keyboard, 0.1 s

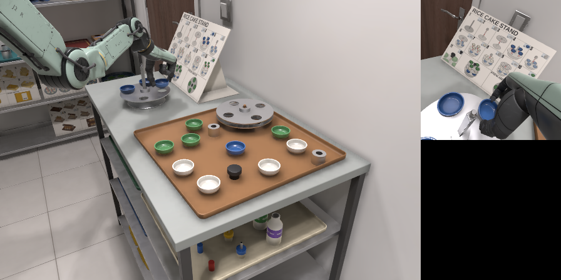R -204 474 1257, -9 98 15, 80 -1 59, 32, tips 19 20 148, 19 89 150, 8 53 76, -14 51 67. Base. Camera 562, -2 51 86, 100 3 0

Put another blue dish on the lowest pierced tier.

> f3 x15
